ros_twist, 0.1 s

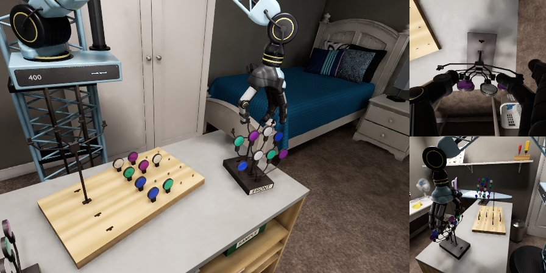R 636 546 240, -1 -7 -100, 11 99 -7, 67, tips 0 -46 176, 30 95 176, 0 44 178, -30 96 176. Base. Camera 1136 -12 573, -70 50 -51, 53 84 9

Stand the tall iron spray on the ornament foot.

twist: {linear: {x: 0.000, y: -0.004, z: 0.089}, angular: {x: 0.00, y: 0.00, z: 0.00}}
gripper: {position: 0.079}
thumb: {thumb_x: 0.000, thumb_y: 0.000, thumb_z: 0.000}
index: {index_x: 0.000, index_y: 0.091, index_z: -0.051}
middle: {middle_x: 0.000, middle_y: 0.000, middle_z: 0.000}
ring: {ring_x: 0.000, ring_y: 0.076, ring_z: -0.045}
cmd_vel: {linear: {x: 0.000, y: 0.000}, angular: {z: 0.00}}
